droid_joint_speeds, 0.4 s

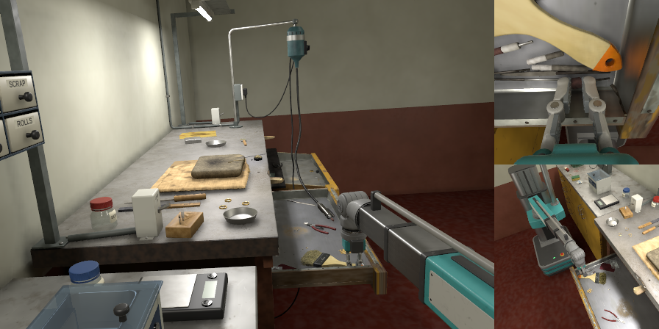R joints -10 127 127 0 -90 -171, 772 133 18, 0 0 -100, 2 -100 0, 11. Torso joints 380. Camera -307 380 605, 97 3 -24, 2 -100 -6

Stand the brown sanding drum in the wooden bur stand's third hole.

[0.00, 0.000, 0.000, 0.00, 0.00, 0.00, 0.88, 0.063]
